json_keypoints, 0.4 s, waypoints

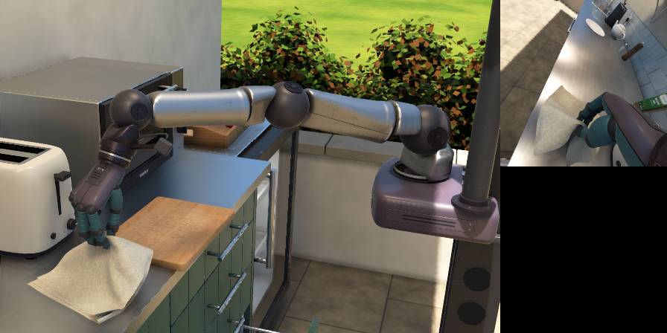R 577 554 1001, -4 -11 -99, 30 95 -12, 1, tips 16 39 124, 23 55 125, 6 55 124, -10 43 56, -22 42 51. Camera 30 1467 1535, 27 -90 -35, -95 -30 3
{"arm": {"points": [582.0, 567.0, 1120.6, 574.3, 543.8, 1002.7, 580.4, 563.2, 1000.2], "thumb": [16.0, 39.2, 123.5], "index": [23.2, 54.9, 125.2], "middle": [6.4, 54.6, 124.4], "ring": [-10.4, 43.1, 55.7], "little": [-21.9, 41.7, 50.7]}}

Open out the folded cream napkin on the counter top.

{"arm": {"points": [580.7, 567.5, 1124.2, 572.8, 541.4, 1006.9, 578.5, 560.4, 1004.0], "thumb": [15.9, 48.3, 120.5], "index": [22.1, 49.2, 123.2], "middle": [6.0, 51.3, 123.2], "ring": [-10.6, 43.4, 55.5], "little": [-21.5, 41.7, 50.7]}}
